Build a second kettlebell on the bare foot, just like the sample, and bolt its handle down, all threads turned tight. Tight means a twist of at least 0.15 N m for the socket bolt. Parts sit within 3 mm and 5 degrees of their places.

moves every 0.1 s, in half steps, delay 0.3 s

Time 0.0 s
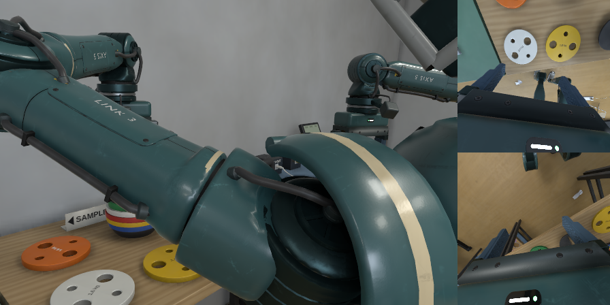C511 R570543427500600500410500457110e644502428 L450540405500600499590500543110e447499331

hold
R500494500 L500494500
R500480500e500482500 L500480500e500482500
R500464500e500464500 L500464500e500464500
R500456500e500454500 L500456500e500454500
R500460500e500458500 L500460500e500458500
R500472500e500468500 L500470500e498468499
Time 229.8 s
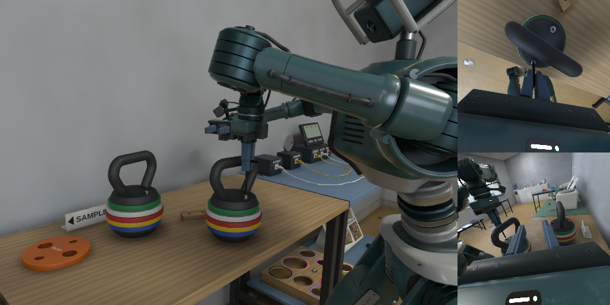C511 R486534521465500406406500535034e578513564 L513552461498600502542499591006e505489386

L500500500502378496500
L500500500502376496500
L500500500502376496500
L501500498503376495500e513470505
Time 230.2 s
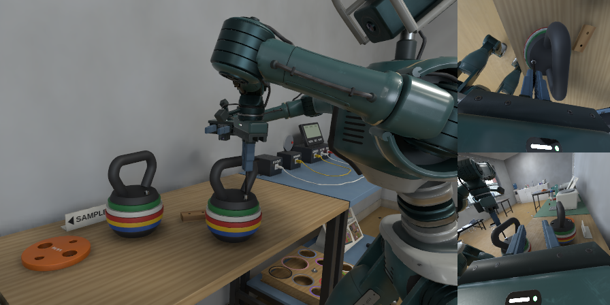C511 R486534521465500406406500535034e578513564 L513552461498600502456497590006e506485386

L502500501502378496500
L502500501502376496500
L500500500502378496500
L501500498503378495500
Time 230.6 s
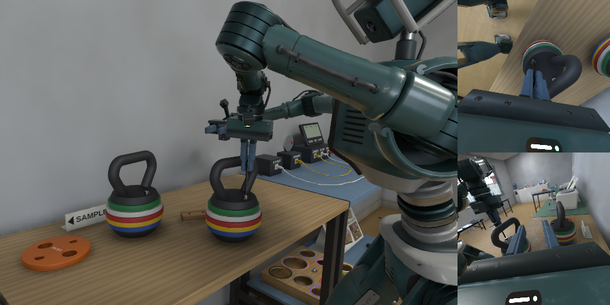C511 R486534521465500406406500535034e578514564 L513552461498600502403498522006e508479387

L500500500502376496500e521464511
L502500501502378496500
L501498503502376496500
L500500500502378496500
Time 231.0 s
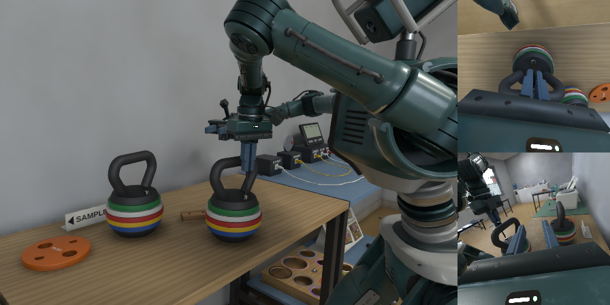C511 R486534521465500406406500535034e578514564 L513552461498600502421500438006e511474388

L500500500502378496500
L500500500502376496500
L500500500502376496500e537462524
L497500501502386496500
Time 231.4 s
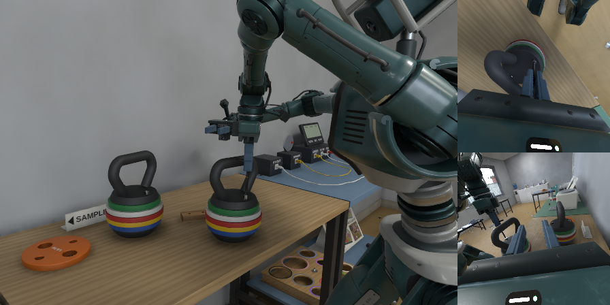C511 R486534521465500406406500535034e578513564 L513552461498600502498502400006e516466392

L500500500502428496500
L500500500501470498500
L501506498
L500508500
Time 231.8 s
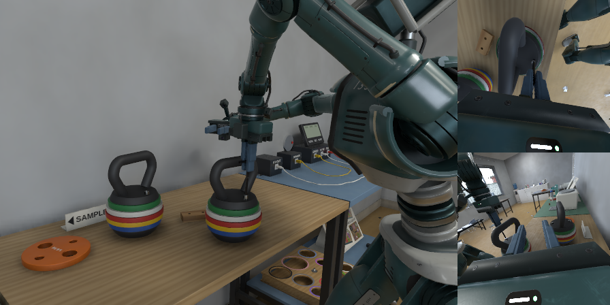C511 R486534521465500406406500535034e578513564 L513552461498600502575503434006e523459396

L500508500
hold
hold
hold
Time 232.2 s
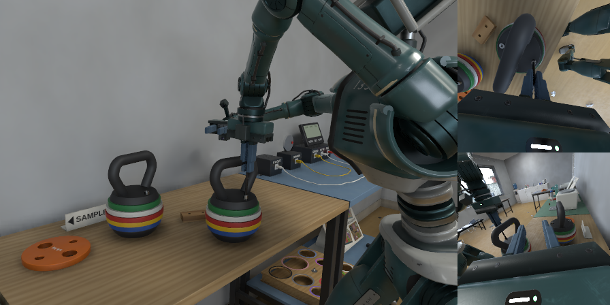C511 R486534521465500406406500535034e578513564 L513553461498600502583503444006e524458397

L501500498499550502500
L501500498498600504500
L501500498498622504500
L500500500496620503500
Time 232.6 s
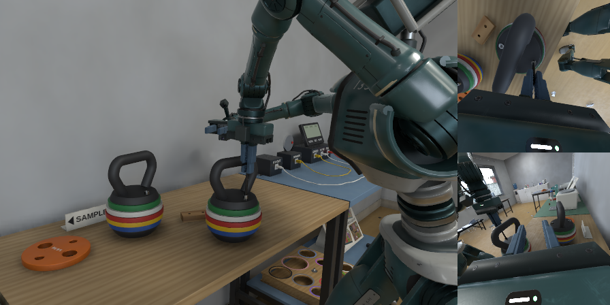C511 R486534521465500406406500535034e578513564 L513554461498600503581503442006e524459397

L500500500496622503500
L500500500498622504500
L501500498499622502500
L501500498498622504500e480530487
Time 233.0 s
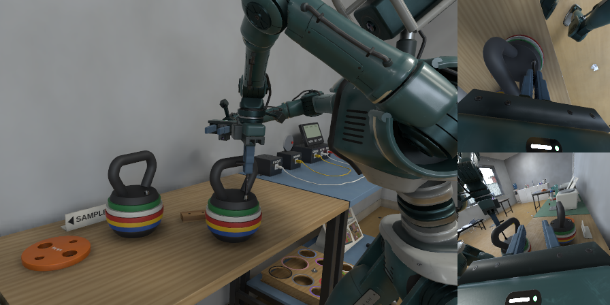C511 R486534521465500406406500535034e578513564 L513554461498600502508502400006e517465393

L500500500498624504500
L500500500498624504500
L500500500498622504500
L500500500498622504500
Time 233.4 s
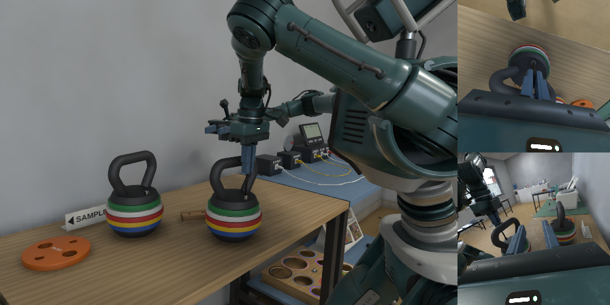C511 R486534521465500406406500535034e578513564 L513554461497600502428500431006e512472389

L500500500498622504500e488526494
L500500500498624504500
L500500500498622504500
L500500500498622504500
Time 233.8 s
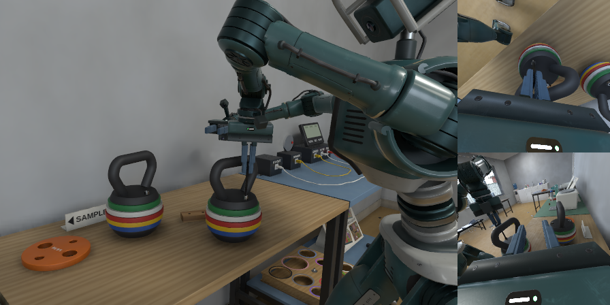C511 R486534521465500406406500535034e578513564 L513554461497600502401497512006e508479387

L499500502496624503500
L499500502496624503500e494520499
L502500501498624504500
L502500501498622504500
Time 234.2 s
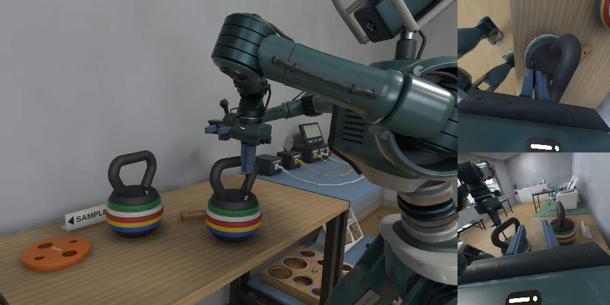C511 R486534521465500406406500535034e578513564 L513554461498600503446496584006e506484386

L502500501498624504500
L502500501498622504500
L502500501498624504500e496514498
L502500501498616504500
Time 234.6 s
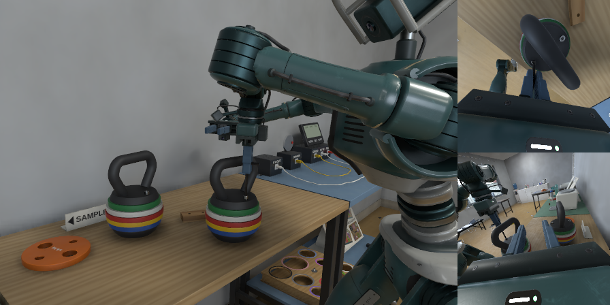C511 R486534521465500406406500535034e578513564 L513554461498600502531499595006e504489386

L502494501499574502500
L500490500500522500500
L500490500501456498500
L500496500502406496500
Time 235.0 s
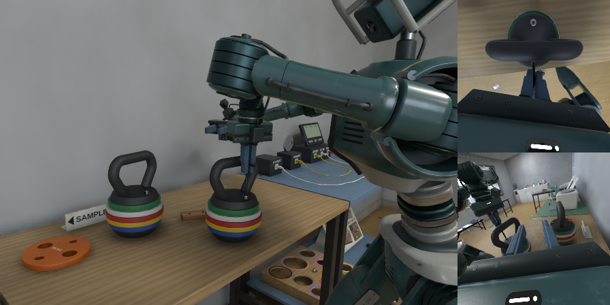C511 R486534521465500406406500535034e578513564 L513554461498600502591501541006e504492386

L500500500502382496500e506476501
L498500499502378496500
L498498499503376495500
L501500498503376495500
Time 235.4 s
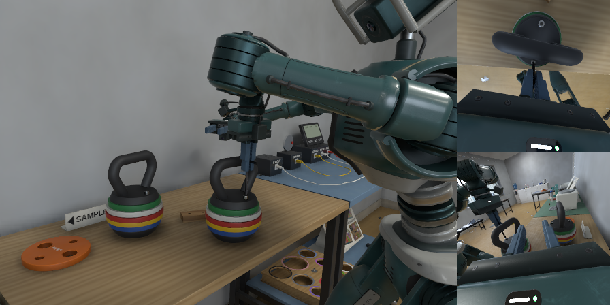C511 R486534521465500406406500535034e578513564 L513553461498600503569500572006e504491386

L501500498503378495500
L501500498502378496500e508476502
L500500500502376496500
L500500500502376496500
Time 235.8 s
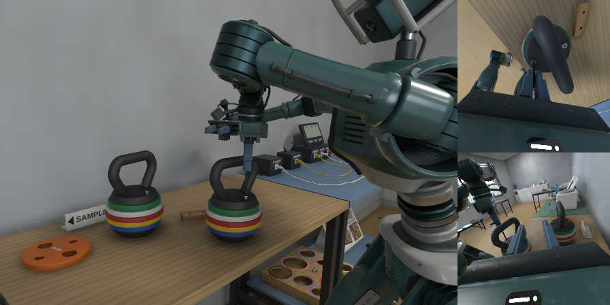C511 R486534521465500406406500535034e578513564 L513553461498600502488497599006e505487386

L500500500503378495500e512472504
L501500498503376495500
L502500501502376496500
L502500501502376496500
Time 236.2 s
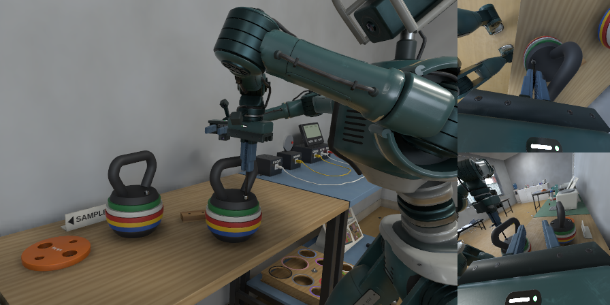C511 R486534521465500406406500535034e578513564 L513553461498600502416497553006e507482387

L500500500502376496500e518466509
L500498500503376495500
L502498501502376496500
L502500501502378496500
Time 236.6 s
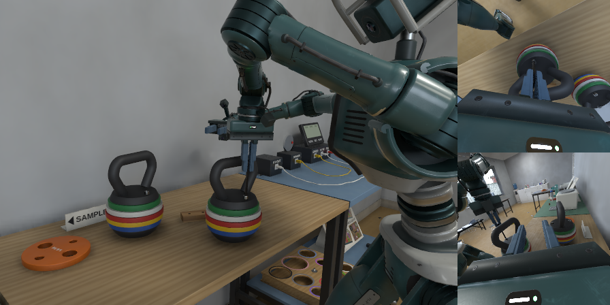C511 R486534521465500406406500535034e578514564 L513553461498600502405499468006e509476388

L500500500502378496500
L500500500502376496500e529462517
L500500500502376496500
L499500502502376496500
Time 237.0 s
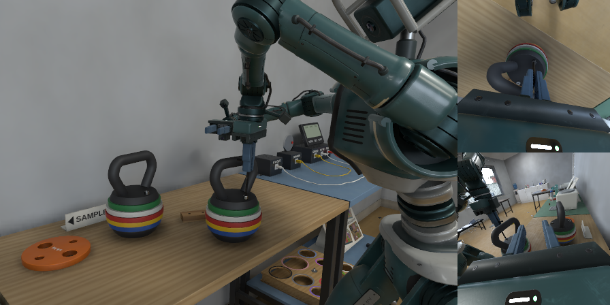C511 R486534521465500406406500535034e578513564 L513553461498600502465501406006e514469390

L499500502503378495500
L500500500502386496500
L500500500501428498500
L500500500501472498500
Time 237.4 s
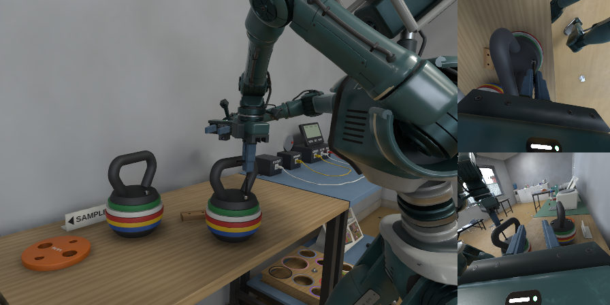C511 R486534521465500406406500535034e578513564 L513553461498600502551503414006e520462394

L500506500
L500508500500500500500
L501506498
hold
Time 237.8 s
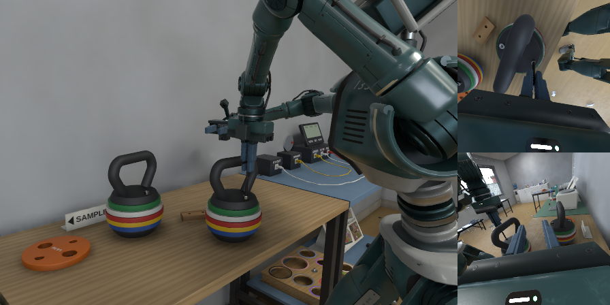C511 R486534521465500406406500535034e578513564 L513553461498600503583503444006e524458397

hold
hold
L500502500497548501500
L500502500496598503500
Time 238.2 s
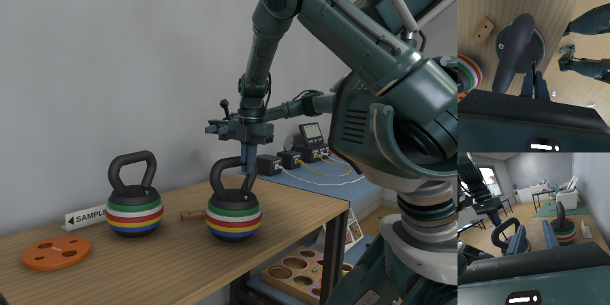C511 R486534521465500406406500535034e578513564 L513554461498600503583503444006e524458397

L501502498498622504500
L501502498499624502500
L501502498498624504500
L500502500498624504500e474534485
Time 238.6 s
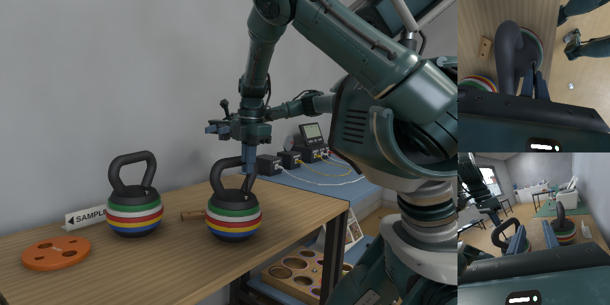C511 R486534521465500406406500535034e578513564 L513554461498600502551503414006e521461396

L500502500498624504500
L500502500498624504500
L500500500498622504500
L500500500498622504500
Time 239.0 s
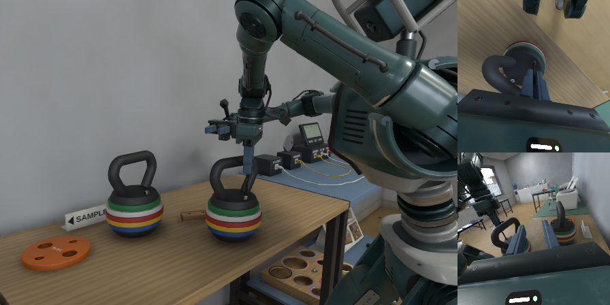C511 R486534521465500406406500535034e578513564 L513554461498600502464501407006e515468391

L500500500498622504500
L500500500498624504500e486528493
L500500500498624504500
L500500500498624504500
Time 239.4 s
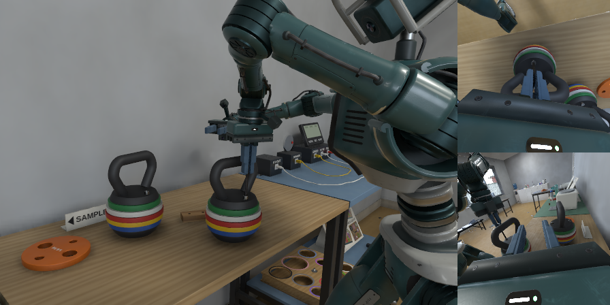C511 R486534521465500406406500535034e578514564 L513554461498600502405498468006e510475388

L500500500498622504500
L500500500496624503500
L499500502496624503500e493520501
L502500501498624504500
